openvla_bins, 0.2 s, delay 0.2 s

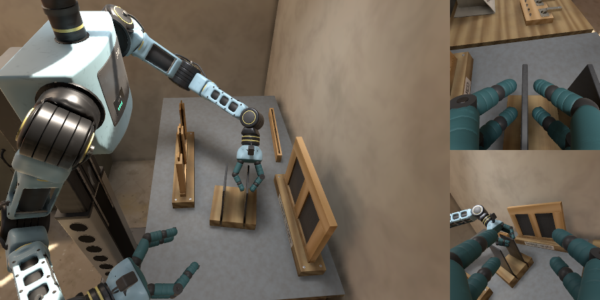R -89 201 534, 75 -34 57, 58 76 -30, 59, tips 19 -38 131, 19 38 131, -19 38 131, -19 -38 131. L 72 119 882, -8 99 -8, -100 -8 6, 18, tips 18 17 131, 19 -17 131, -19 -17 131, -19 17 131. Base. Camera 880, 3 -70 -71

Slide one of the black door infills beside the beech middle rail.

128 128 128 128 128 128 136 128 128 128 128 128 128 128 128 128 128 128 128 128 128 128 128 128 128 12 128 126 128 128 129 128 128 129 128 128 127 128 128 128 128
